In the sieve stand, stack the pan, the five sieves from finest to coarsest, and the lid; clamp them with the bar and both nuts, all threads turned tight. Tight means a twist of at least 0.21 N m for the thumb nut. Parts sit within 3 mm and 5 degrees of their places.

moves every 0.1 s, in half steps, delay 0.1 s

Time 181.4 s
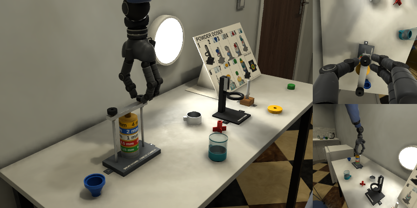C524 R483597490500600500590500457030t500473676i515526678m485526678e583463497

R503498494500400500500e489472472
R501496496500398500500
R500496494500396500500
R500496494500396500500e487474468
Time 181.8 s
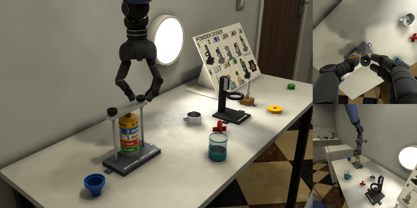C524 R483597490501600500595500532030t500473676i515526678m485526678e581456490

R503498494500396500500
R503496497500394500500e487472465
R503498497499396501500
R503496497499396501500e486474463
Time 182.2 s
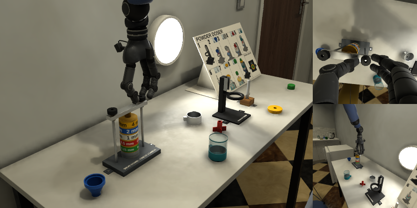C524 R483597490501600500544500590030t500473676i515526678m485526678e578449482

R503498497500398500500t500503500i500495500m500496500
R500496497501400501500
R500498497500412500500t500503500e490496490
R501498499500444500500t500503501i500499500m500496501e500510511
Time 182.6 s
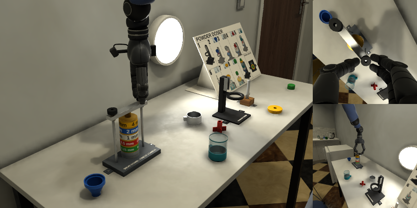C524 R484597490500600500471500596025t500476676i515523678m485523678e576444474

R501502499t500503501i500500499m500496501e503518523
Rt500504501i500500499m500496501e500514517
Rt500501500m500494500
Rt500500499i500501500m500497499
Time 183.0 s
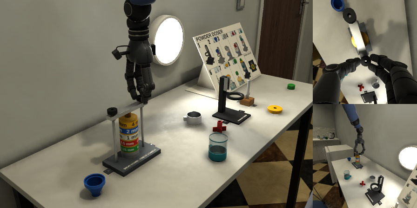C524 R484598490500600500456500590021t500478677i515523678m485519679e577446477

Rt500511495i500493498m500491496
R500498497500506500500t500518493i500487496m500486494
R499498496500542500500t500514495i500490497m500489496e512532540
R497498494500580500500t500516494i500489497m500487495e532576596
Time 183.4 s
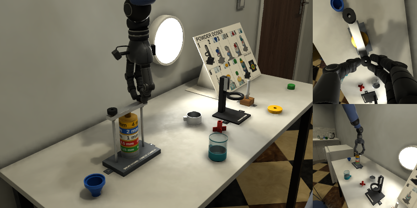C524 R484598490500600500461500592017t500480676i515522677m485518678e578448480

R497496497500600500500t500518493i500486496m500484494e536598614
R499496499500604500500t500521491i500484494m500481492
R497496497501604499500t500524488i500482493m500479491
R497496497501602499500t500528486i500481492m500479490
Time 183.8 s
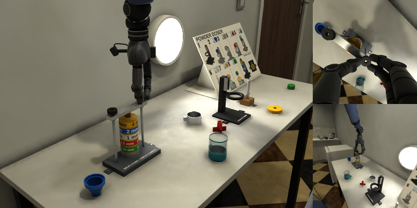C524 R483598489500600500532500595016t500480676i515520677m485517678e583463497

R499496499500602500500t500527487
R500496500500602500500m500478490
R500496500500604500500e502534524
R500496500500604500500
